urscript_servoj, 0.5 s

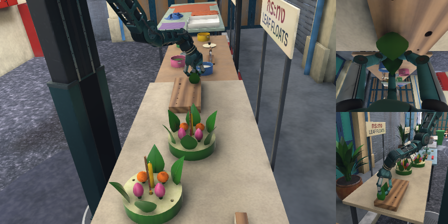R joints -78 27 52 -30 -61 -72, 208 520 83, -15 44 -89, -96 14 23, 30, tips 0 -23 152, 21 12 152, -20 12 152. Torso joints 839. Base. Camera 690 -760 629, -40 77 -50, 90 42 -8
servoj([-1.3546, 0.4776, 0.9096, -0.5307, -1.0586, -1.2544])
rq_move(204)
set_thumb([0.000, -0.023, 0.152])
set_index([0.021, 0.012, 0.152])
set_middle([-0.020, 0.012, 0.152])
set_torso([0.839])
set_base([0.000, 0.000, 0.0000])

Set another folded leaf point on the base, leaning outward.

servoj([-1.3566, 0.4880, 0.8817, -0.5379, -1.0453, -1.2412])
rq_move(231)
set_thumb([0.000, -0.015, 0.152])
set_index([0.013, 0.008, 0.152])
set_middle([-0.012, 0.007, 0.153])
set_base([0.000, 0.000, -0.0001])
